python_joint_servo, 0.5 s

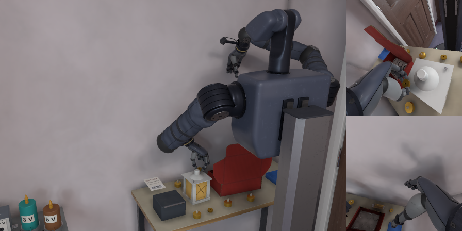R joints 106 35 -79 104 71 -100 76, 551 -124 1377, 0 0 -100, 98 -20 0, 96, tips 15 -12 123, 21 106 124, 4 106 125, -13 107 122, -28 104 102. L joints 44 17 -57 60 83 -80 -91, 497 69 916, 0 1 -100, 48 88 1, 17, tips 14 -31 124, 24 -63 125, 6 -62 125, -10 -41 62, -21 -40 56. Torso joints 899. Camera -878 737 1721, 88 -34 -33, -36 -93 0
right.servo_j([1.846, 0.603, -1.372, 1.809, 1.236, -1.737, 1.324])
right.gripper.move(0.096)
right.move_thumb(0.015, -0.012, 0.123)
right.move_index(0.021, 0.106, 0.124)
right.move_middle(0.004, 0.106, 0.125)
right.move_ring(-0.013, 0.107, 0.122)
right.move_little(-0.028, 0.104, 0.102)
left.servo_j([0.770, 0.305, -0.998, 1.054, 1.441, -1.388, -1.597])
left.gripper.move(0.017)
left.move_thumb(0.014, -0.031, 0.124)
left.move_index(0.024, -0.063, 0.125)
left.move_middle(0.006, -0.062, 0.125)
left.move_ring(-0.010, -0.041, 0.062)
left.move_little(-0.021, -0.040, 0.056)
torso.move(0.899)

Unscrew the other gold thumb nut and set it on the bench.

right.servo_j([1.847, 0.605, -1.371, 1.812, 1.237, -1.738, 1.326])
left.servo_j([0.431, 0.459, -0.825, 1.575, 0.812, -0.944, -0.334])
left.gripper.move(0.001)
left.move_thumb(0.017, -0.048, 0.118)
left.move_index(0.023, -0.055, 0.123)
left.move_middle(0.006, -0.053, 0.121)
left.move_ring(-0.010, -0.041, 0.057)
left.move_little(-0.021, -0.040, 0.053)
